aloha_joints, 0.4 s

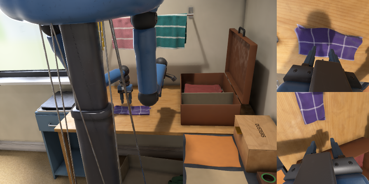R joints 7 -8 118 8 -93 -96, 447 -226 912, 31 11 -95, 95 0 31, 50. L joints -29 13 81 -1 -94 26, 469 7 832, 2 1 -100, -5 -100 -1, 46. Torso joints 749. Base. Camera -981 -388 1516, 90 19 -38, 17 -98 -8
[-0.502, 0.231, 1.415, -0.020, -1.634, 0.454, 0.49, 0.114, -0.132, 2.054, 0.142, -1.622, -1.675, 0.53, 0.749, 0.000, 0.000, 0.000]

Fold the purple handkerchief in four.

[-0.531, 0.270, 1.279, -0.004, -1.550, 0.551, 0.49, 0.113, -0.132, 2.054, 0.142, -1.622, -1.675, 0.53, 0.749, 0.000, 0.000, 0.000]
